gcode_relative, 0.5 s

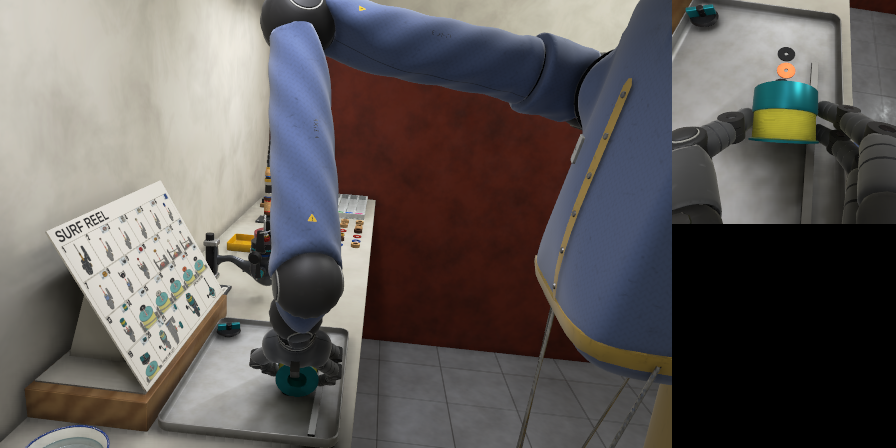R 569 -30 54, 13 -65 -75, -98 -20 0, 67, tips 0 -45 176, 15 46 178, -15 44 178. Base. Camera 376 808 578, 16 -95 -27, -98 -18 7

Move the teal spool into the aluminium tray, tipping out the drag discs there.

G91 G1 X3.6 Y11.6 Z13.9 A21.6 B4.2 C-3.2 S52.1
M100 (base) 0.0 -0.1 0.0
